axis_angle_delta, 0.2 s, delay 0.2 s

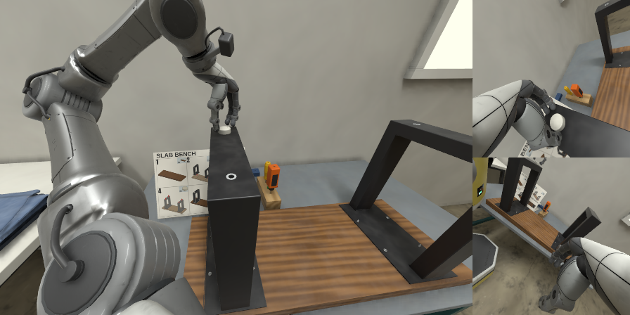R 336 -456 1011, 0 0 -100, 59 81 0, 68, tips 12 8 134, 24 93 135, 7 93 135, -12 94 131. L 383 375 1131, -3 5 -100, -96 -27 2, 45, tips 14 -20 134, 25 -81 136, 7 -81 135, -11 -43 71. Base. Head 45 30. Camera 116 64 1262, 61 61 -50, 71 -71 0

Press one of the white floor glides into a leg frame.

right position: 0.0 0.0 0.0; gripper: 6.8; thumb: 0.0 0.1 0.0; index: 0.0 -0.1 0.0; middle: 0.0 0.0 0.0; ring: 0.0 0.0 0.0
left position: 1.8 0.3 0.8; rotation: 0.62 -0.37 -0.69 0.1; gripper: 4.6; thumb: 0.0 0.0 0.0; index: 0.0 -0.1 0.0; middle: 0.0 -0.1 0.0; ring: 0.0 0.0 0.0
